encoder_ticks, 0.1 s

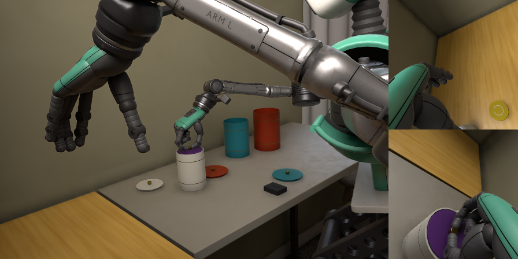R joints 69 43 -59 94 79 -61 -15, 568 -91 121, 3 5 -100, 55 83 6, 1, tips 17 35 106, 18 57 108, 6 45 63, -10 43 56, -22 42 51. L joints 98 111 -58 112 101 -83 4, 356 496 346, -1 -1 -100, -100 -1 1, 96, tips 15 12 123, 21 -106 124, 4 -106 125, -13 -107 122, -28 -104 102. Torso joints 222. Base. Camera 24 850 477, 47 -85 -26, -88 -46 -8
2833,2534,1379,3120,2944,1349,1881,1,17,35,106,18,57,108,6,45,63,-10,43,56,-22,42,51,3168,3316,1392,3320,3196,1100,2093,96,15,12,123,21,-106,124,4,-106,125,-13,-107,122,-28,-104,102,222,0,0,2048

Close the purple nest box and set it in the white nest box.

2820,2536,1376,3123,2937,1362,1878,0,20,54,94,23,37,94,6,45,63,-10,43,55,-21,42,51,3168,3317,1392,3321,3197,1101,2092,96,15,12,123,21,-106,124,4,-106,125,-13,-107,122,-28,-104,102,222,0,0,2048
